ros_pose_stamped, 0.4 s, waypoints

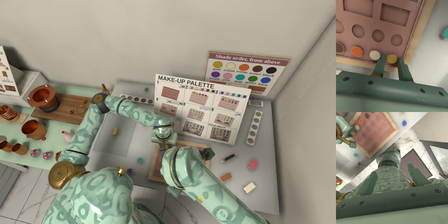R 322 -128 323, 0 0 -100, 0 -100 0, 77. L 469 75 33, -1 -1 -100, -45 89 0, 29. Base. Camera 228 -190 935, 38 35 -86, 62 -78 -5
right_pose: {position: {x: 0.3224, y: -0.1285, z: 0.3231}, orientation: {x: -1.000, y: 0.001, z: 0.001, w: 0.000}}
right_gripper: {position: 0.0769}
left_pose: {position: {x: 0.4685, y: 0.0752, z: 0.0327}, orientation: {x: 0.231, y: -0.973, z: 0.002, w: 0.003}}
left_gripper: {position: 0.0292}
base: {forward: 0.0000, left: 0.0000, turn_left: 0.000}

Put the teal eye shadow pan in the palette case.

right_pose: {position: {x: 0.3275, y: -0.0722, z: 0.2704}, orientation: {x: -1.000, y: 0.025, z: 0.001, w: -0.001}}
right_gripper: {position: 0.0346}
left_pose: {position: {x: 0.4725, y: 0.1200, z: 0.0721}, orientation: {x: 0.257, y: -0.966, z: -0.002, w: -0.015}}
left_gripper: {position: 0.0402}
